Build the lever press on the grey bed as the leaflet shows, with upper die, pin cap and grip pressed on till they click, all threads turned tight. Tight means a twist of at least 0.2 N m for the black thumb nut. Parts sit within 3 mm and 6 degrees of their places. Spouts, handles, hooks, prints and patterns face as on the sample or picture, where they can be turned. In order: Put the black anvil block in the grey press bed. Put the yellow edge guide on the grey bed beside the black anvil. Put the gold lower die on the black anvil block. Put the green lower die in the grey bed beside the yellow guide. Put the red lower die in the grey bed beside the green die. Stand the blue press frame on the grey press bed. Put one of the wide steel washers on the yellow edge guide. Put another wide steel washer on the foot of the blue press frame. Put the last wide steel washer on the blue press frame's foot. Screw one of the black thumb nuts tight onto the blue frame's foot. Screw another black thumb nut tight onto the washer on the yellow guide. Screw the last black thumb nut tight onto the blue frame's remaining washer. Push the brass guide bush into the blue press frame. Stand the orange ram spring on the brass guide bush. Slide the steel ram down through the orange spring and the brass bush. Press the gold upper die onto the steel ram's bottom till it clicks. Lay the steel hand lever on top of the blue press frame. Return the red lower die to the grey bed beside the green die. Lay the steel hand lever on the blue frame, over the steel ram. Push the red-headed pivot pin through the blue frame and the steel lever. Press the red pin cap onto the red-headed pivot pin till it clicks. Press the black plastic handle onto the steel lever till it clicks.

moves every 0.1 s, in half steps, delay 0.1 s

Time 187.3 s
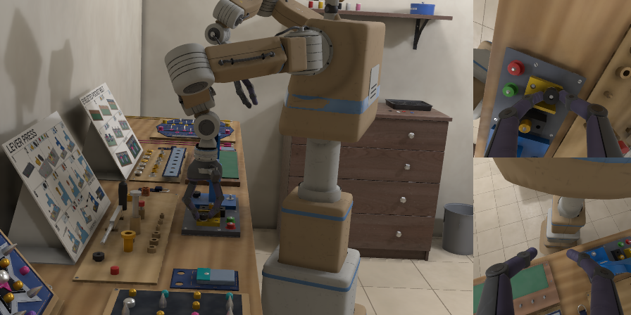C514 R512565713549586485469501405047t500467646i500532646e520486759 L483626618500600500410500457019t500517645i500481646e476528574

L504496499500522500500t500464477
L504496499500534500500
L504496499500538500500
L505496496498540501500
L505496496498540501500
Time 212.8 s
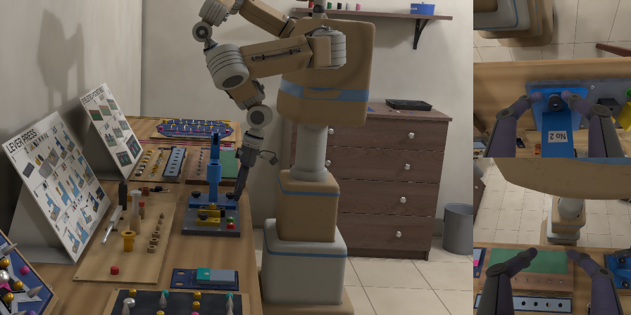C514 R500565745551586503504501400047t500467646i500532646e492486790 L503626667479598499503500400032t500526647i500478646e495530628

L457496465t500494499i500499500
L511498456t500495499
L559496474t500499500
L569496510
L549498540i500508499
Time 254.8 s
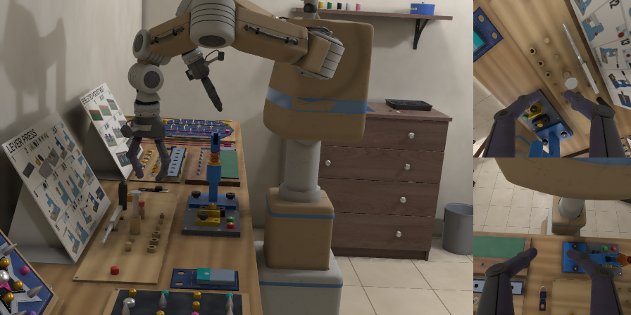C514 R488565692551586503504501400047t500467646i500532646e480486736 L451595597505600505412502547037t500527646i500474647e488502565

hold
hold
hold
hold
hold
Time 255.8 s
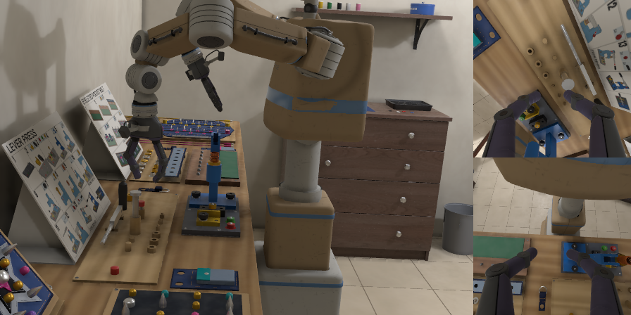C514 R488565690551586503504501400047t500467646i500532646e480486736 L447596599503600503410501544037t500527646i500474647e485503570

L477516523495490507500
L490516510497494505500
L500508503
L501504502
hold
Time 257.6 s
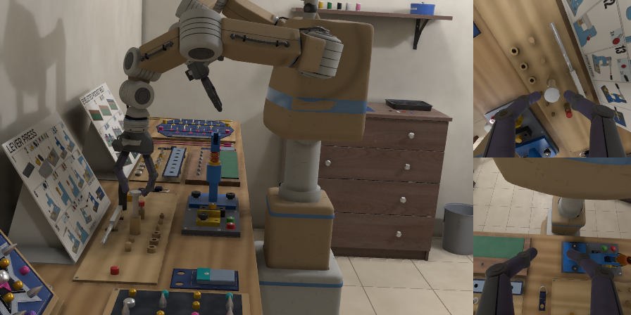C514 R487565691551586503504501400047t500467646i500532646e480486736 L442607602500600500408500538037t500527646i500474647e481510575

hold
hold
L503496500t500488500i500511500
Lt500493498i500509498
Lt500496500i500504500
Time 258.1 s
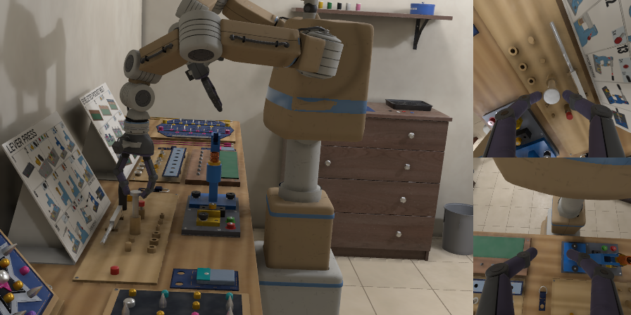C514 R487565691551586503504501400047t500467646i500532646e480486736 L442607602500600500408500538025t500521646i500479647e481510575

Lt500495498i500506498
Lt500483495i500520493
Lt500475489i500533484
L504488502t500473487i500538479
L502472503
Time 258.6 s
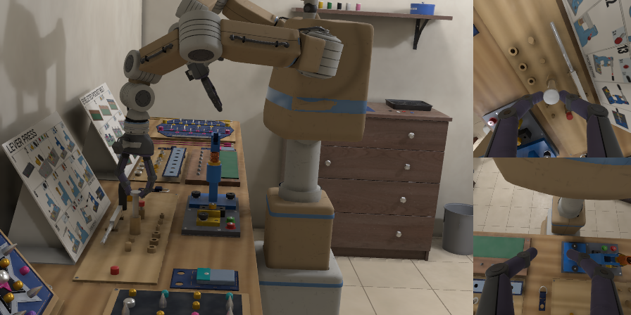C514 R487565691551586503504501400047t500467646i500532646e480486736 L442607602500600500408500538021t500518645i500480646e481510575

L502456503
L503446500
L504444502
L505444503
L516440513
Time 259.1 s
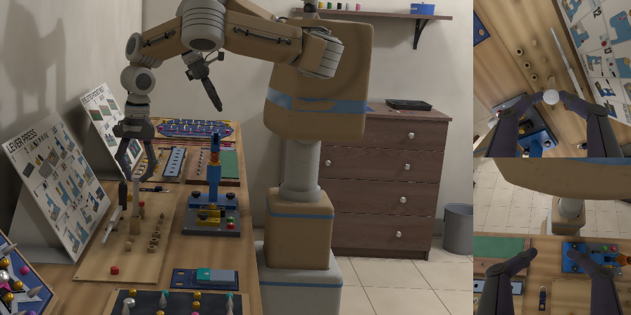C514 R487565691551586503504501400047t500467646i500532646e480486736 L442595602499600500408499538021t500518645i500480646e483503574

L537430527499498498500
L557424544499494498500e517448499
L575420556500492500500e522436505
L585424563502490499500e523434513
L590426566500488497500e525432521
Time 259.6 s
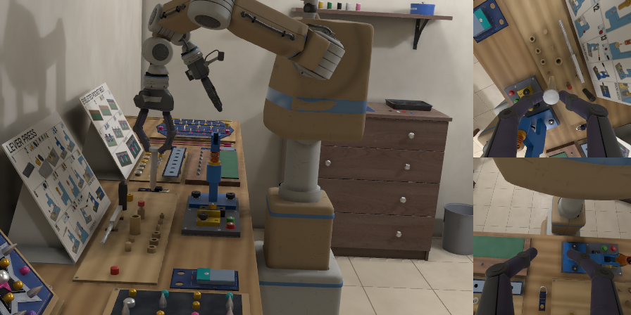C514 R488565691551586503504501400047t500467646i500532646e480486736 L456577613499600500406499534021t500518645i500480646e489489573

L594428568500488497500e523440525
L596432570500488497500e519450528
L596434570500490497500e518456532
L590440566500492497500e516460536
L579454558e512468534
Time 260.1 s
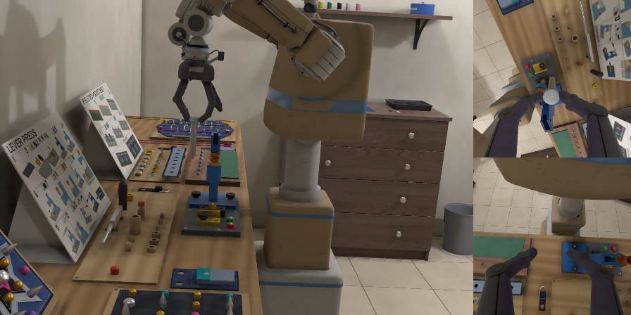C514 R488565691551586503504501400047t500467646i500532646e480486736 L479561629499600499403499525021t500518645i500480646e494475580

L563468547500498497500e506478531
L544486534e500490523
L526500520e496500514
L513506510
L507504505
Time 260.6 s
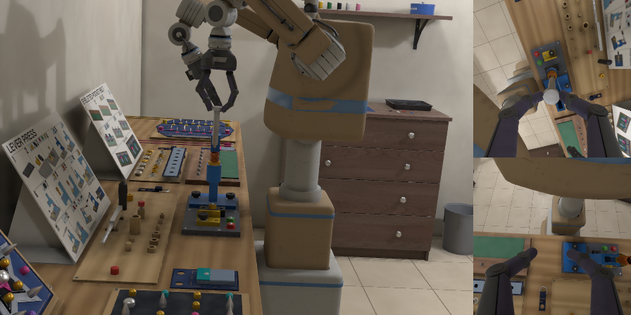C514 R487565691551586503504501400047t500467646i500532646e480486736 L488558637500600499403500524021t500518645i500480646e495472585

L504502502
hold
hold
hold
hold
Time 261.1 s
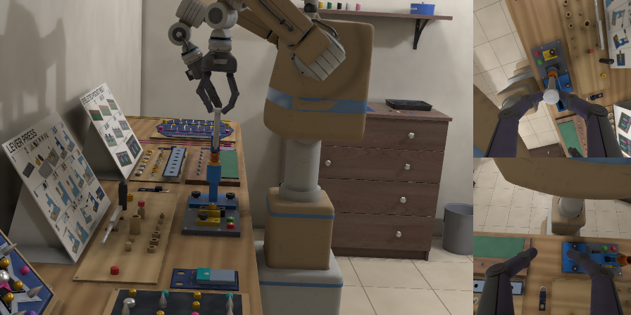C514 R488565691551586503504501400047t500467646i500532646e480486736 L489559637500600499403500524021t500518645i500480646e495472585

hold
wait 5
L501498502
L500502503
L498506501
L501506502
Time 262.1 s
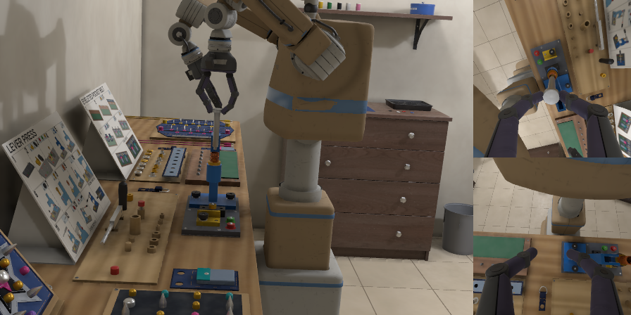C514 R488565691551586503504501400047t500467646i500532646e480486736 L488559637500600499403500524021t500518645i500480646e494473586

L501508502
L503508500
L503508500
L503508500
L504508502
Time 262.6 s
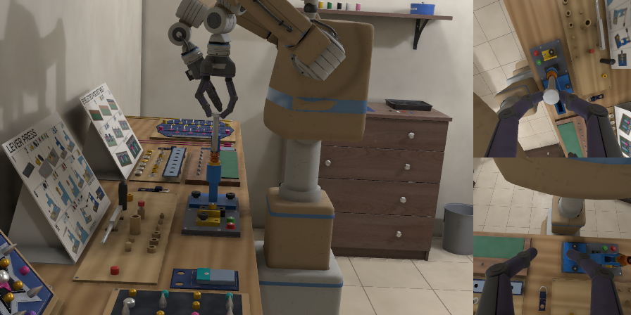C514 R488565691551586503504501400047t500467646i500532646e480486736 L488562637500600499403501524021t500518645i500480646e493475586

L504508502
L503508500
L503508500
L501508502
L502508503
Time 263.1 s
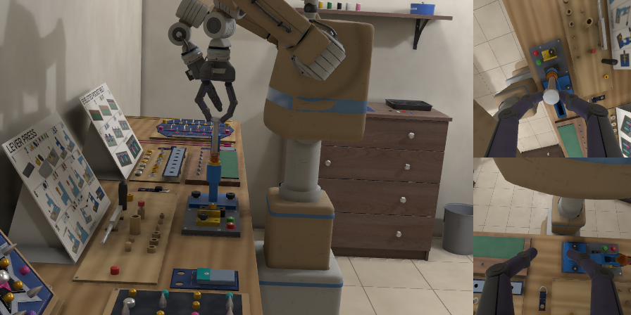C514 R487565691551586503504501400047t500467646i500532646e480486736 L488565637500600499403501524021t500518645i500480646e491476587

L504508502
L503508500
L503508500
L503508500
L503508500
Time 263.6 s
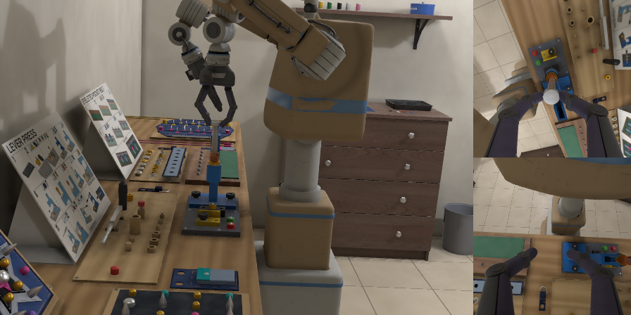C514 R487565691551586503504501400047t500467646i500532646e480486736 L488568637500600499403501524021t500518645i500480646e490478587

L501506502
L502506503
L504506502
hold
hold
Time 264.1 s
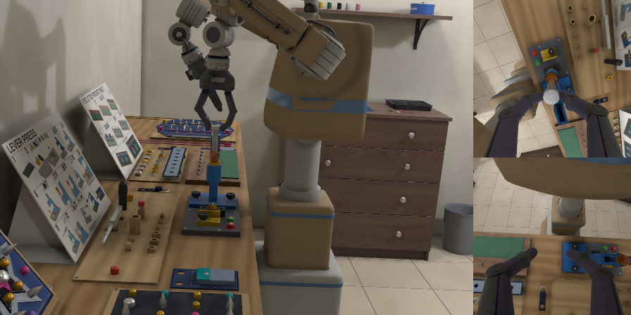C514 R488565691551586503504501400047t500467646i500532646e480486736 L488571637500600499403501524021t500518645i500480646e489479588

Lt500476488i500539478
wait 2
L501512502
L501526502
L503536500
L503540500
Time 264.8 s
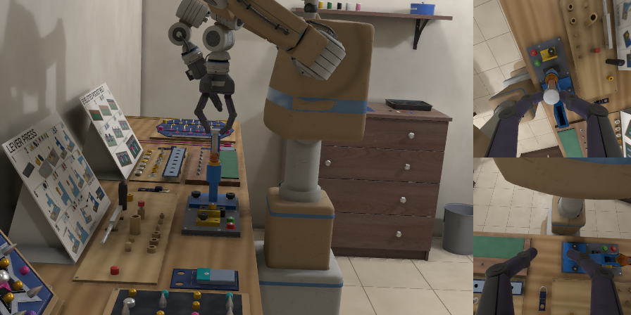C514 R488565691551586503504501400047t500467646i500532646e480486736 L488575637501600499403501524021t500518645i500480646e486483589

L503542500500500500500
L503538500e486526508
L503528500e491518507
L503520500
L504512502
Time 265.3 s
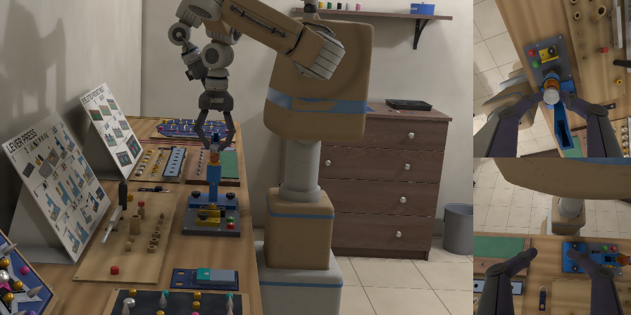C514 R487565691551586503504501400047t500467646i500532646e480486736 L488585637501600499403501524021t500518645i500480646e483489591

L504508502
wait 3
L501498502t500481492i500530485
Lt500493498i500511497
L503496500t500501500i500499500
Lt500503500i500497500
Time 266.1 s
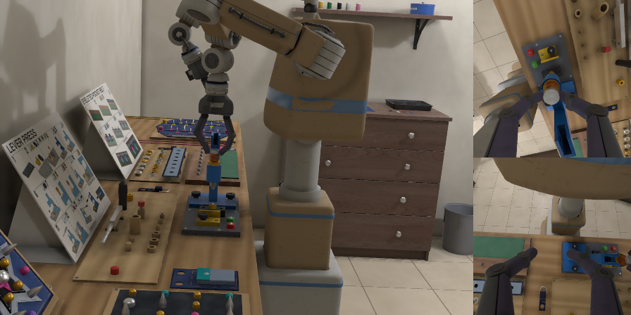C514 R488565691551586503504501400047t500467646i500532646e480486736 L488586637501600499403501524023t500519646i500479647e482490592

Lt500505500i500496500
hold
Lt500503500
Lt500502500
L503496500t500502500i500499500
L501482502500498500500
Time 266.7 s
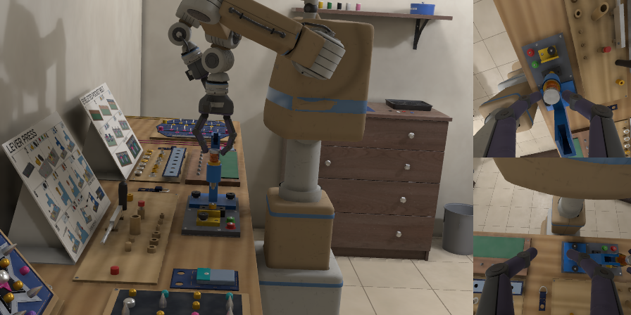C514 R488565691551586503504501400047t500467646i500532646e480486736 L488586637501600499403501524033t500525646i500475647e482490591

L500464503500496500500
L491452505501488504500
L477454510502480509500
L452474520503468513500
L429500533505456519500
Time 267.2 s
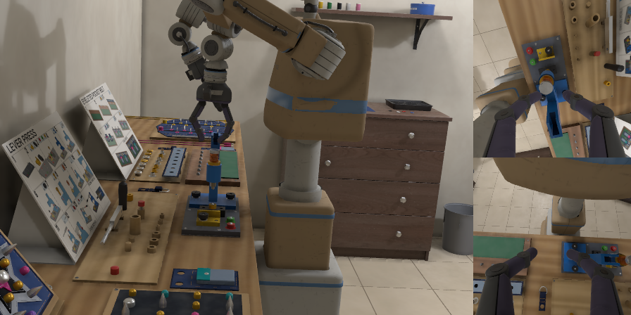C514 R488565691551586503504501400047t500467646i500532646e480486736 L484578639497600500401497514034t500526646i500475647e485485590

L412528544509444524500
L408548547514434527500e476542550
L411558545518430529500
L418560542521430530500
L423562541525432529500
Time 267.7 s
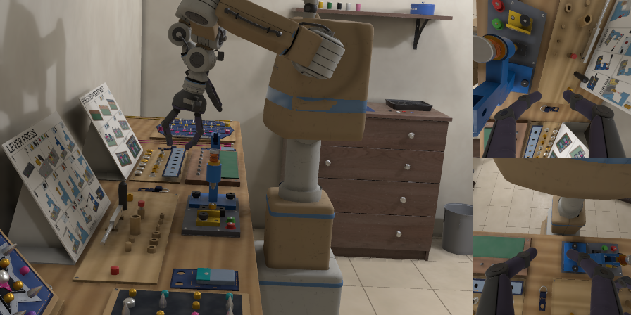C514 R487565691551586503504501400047t500467646i500532646e480486736 L459589650473596503414477454035t500526646i500475647e480495602

L427564540529434531500
L424570539534434530500
L424574539536434530500
L426580538539438527500
L429586536540444525500e502600529
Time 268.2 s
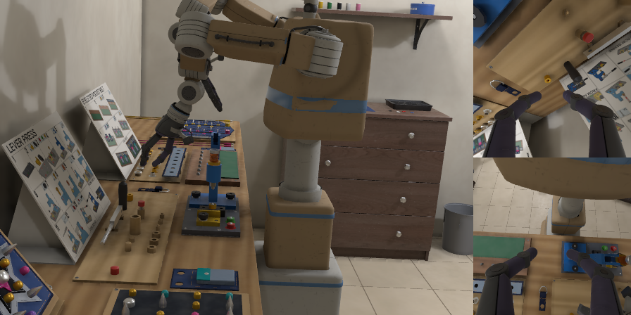C514 R487565691551586503504501400047t500467646i500532646e480486736 L440605659451587506454480413035t500526646i500475647e476511610

L441584526535454521500e509592528
L458574518529466518500
L480552510520480512500
L494532505511490507500e508544497
L500516500505496503500e505530493
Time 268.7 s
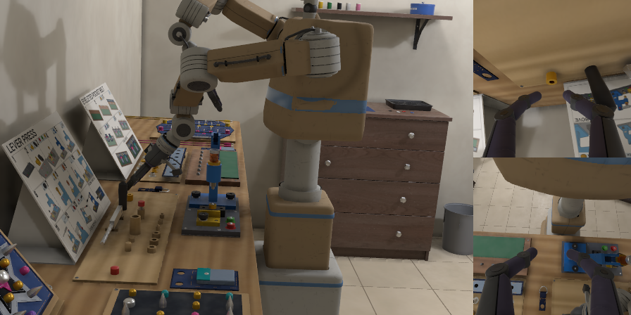C514 R487565691551586503504501400047t500467646i500532646e480486736 L428624665437577508486499401035t500526646i500475647e479534616

L502508499e504522492
L503500500501500502500
L503498500
hold
hold
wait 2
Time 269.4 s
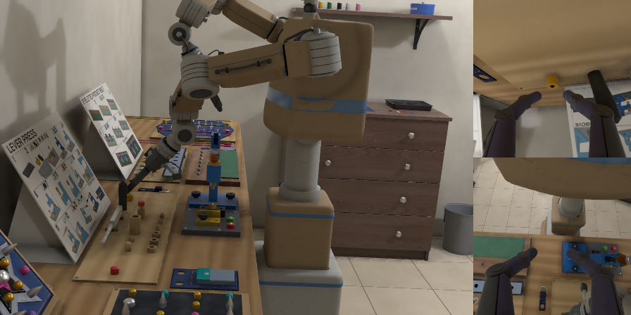C514 R487565691551586503504501400047t500467646i500532646e480486736 L428625665436577508487500401035t500526646i500475647e479536615

L503496498
hold
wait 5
L502514499t500497499i500505499
L502530499t500490497i500515495
L503534498t500495499i500507498
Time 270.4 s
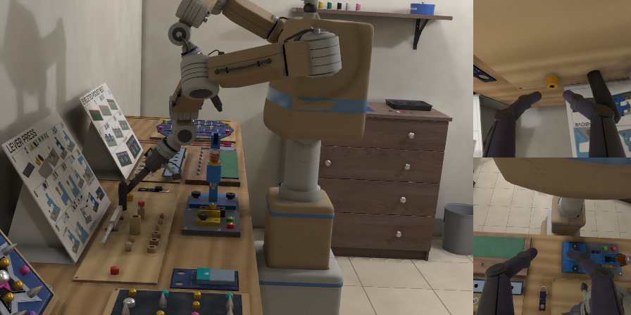C514 R487565691551586503504501400047t500467646i500532646e480486736 L428627665436577508487500401031t500524645i500477646e480538615

L504524499t500489497i500516495
L503512498t500505502i500492503
Li500490503
Lt500507503i500488504
Li500494502
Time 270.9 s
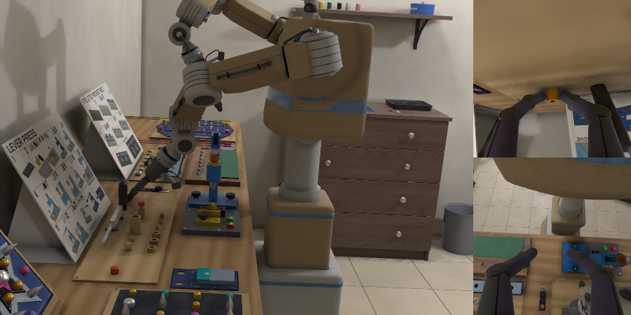C514 R488565691551586503504501400047t500467646i500532646e480486736 L428632664436577508487500401026t500522645i500479646e481541616

R503498498498500501500t500494500i500506500 Lt500496501i500504501
R506502488489506506500t500482500i500518500 Lt500496499i500505499
R510506477479512512500t500471500i500529500 Lt500487496i500518494
R512510467463522521500t500465500i500536500 Lt500479491i500529487
R515512460449530530500t500476500i500527499 Lt500479491i500529486
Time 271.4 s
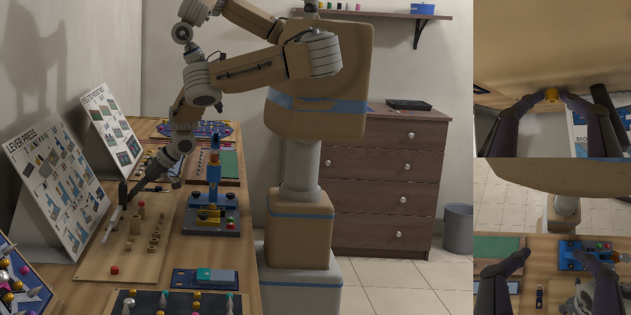C514 R488567687546588492499492400090t500445647i500552647e477491747 L428632664436577508487500401017t500517645i500484645e481541616

R515512455440536534500
R517512454439538535500t500496499i500505499 Lt500480491
R517512454444534532500i500502500e510566581 L503496500t500483493i500523490
R515510458451528526500 L502494499t500489496i500514495
R511508466465520517500 L503476498t500492498i500510497
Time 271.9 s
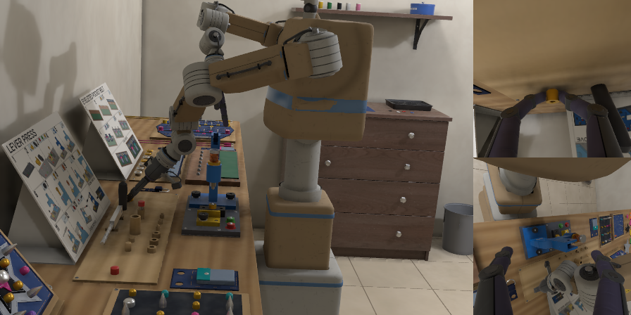C514 R491570675512580441481444420126t500426646i500574646e478507770 L428632665436577508487499401015t500516645i500485645e481541616

R509506475479512512500 L503454495500502500500i500511496
R506502485489506506500 L513424484496506495500t500492497e480442475
L528408471491512492500t500489495i500515494
L548404447484526482500t500487494i500518492
L564414426477542475500t500485494i500521491
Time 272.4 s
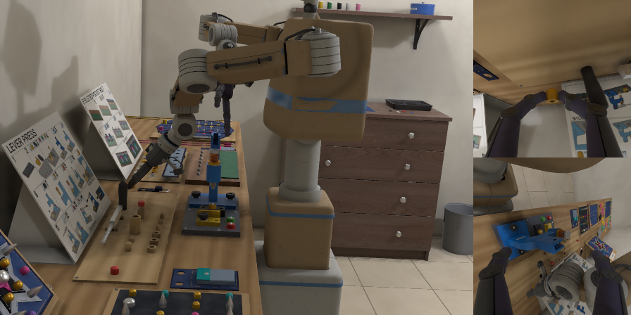C514 R491571671501571430479432430126t500425646i500574647e478512772 L432616661440579509480496402016t500516645i500484646e476526606

L578434411478556469500t500484493i500524489
R503498498 L590452404481566469500t500482492i500527487
L594472403492570473500t500481491i500528486e536452355
L597484403503572478500
L603498408513576484500
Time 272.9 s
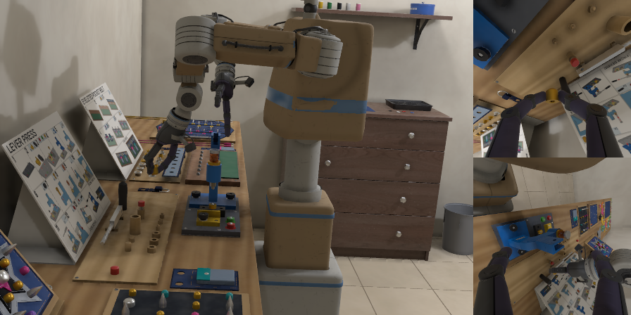C514 R491571671501571430479432430126t500425646i500574647e478512772 L453604639468592522433494426015t500516645i500485645e482511573

L606510419522576493500
L607524436528570501500
L601536461532560505500
L590548495530552509500
L571554526526544510500e532568482
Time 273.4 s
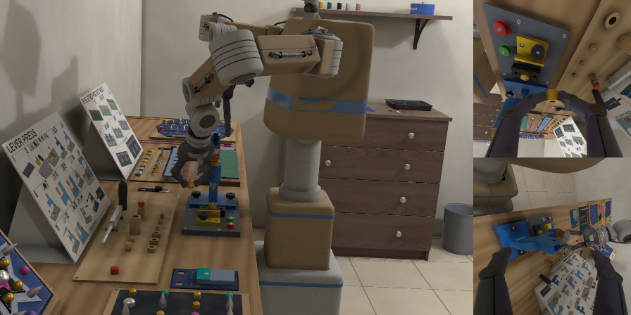C514 R492571670501572430479432430126t500425646i500574647e478512772 L476608624489586550404504472015t500516645i500485645e503519545

L548546548519532508500e497558510
L533534558514520504500e480546523
L517512545508510504500e479522522
L510496525e489508511
L506492511t500483492i500524488
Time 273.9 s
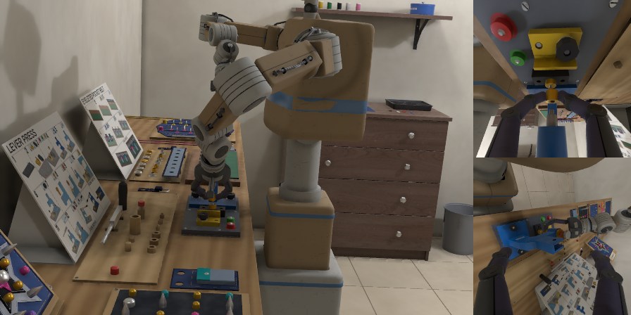C514 R491571670501572430479432430126t500425646i500574647e478512772 L488618634499576564400501498015t500516645i500485645e504532546

L502494506t500490496i500515494
Lt500493497i500511496
hold
Lt500492497
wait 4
R502498503
hold
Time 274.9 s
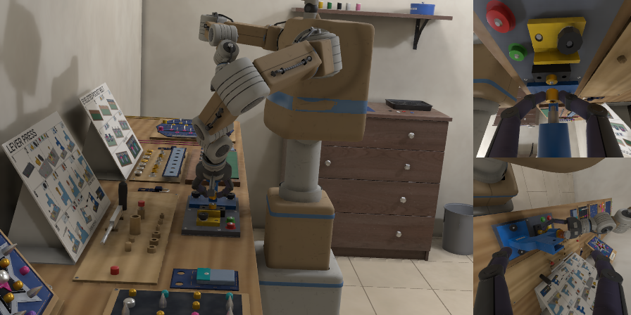C514 R492571670501572430479432430126t500425646i500574647e478512772 L488617636499576565400500498016t500517645i500485646e504532546

hold
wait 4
L501496502498500501500
L501492504496500501500
L501488504
L502488503
